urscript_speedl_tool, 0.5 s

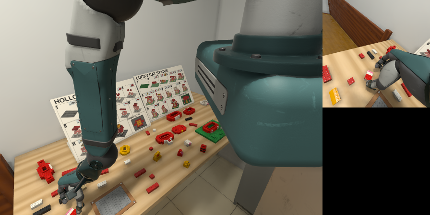R -293 485 281, -12 96 -25, -90 0 44, 32, tips 15 14 124, 15 79 125, 6 44 74. Base. Camera 533, -1 47 88, 100 3 0

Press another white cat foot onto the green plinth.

speedl(in_tool([0.006, 0.009, 0.028, 0.05, -0.11, -0.15]), a=5)
rq_move(171)
set_thumb([0.000, 0.000, 0.000])
set_index([0.000, 0.000, 0.000])
set_middle([0.000, 0.000, 0.000])
set_base([0.000, 0.000, 0.000])
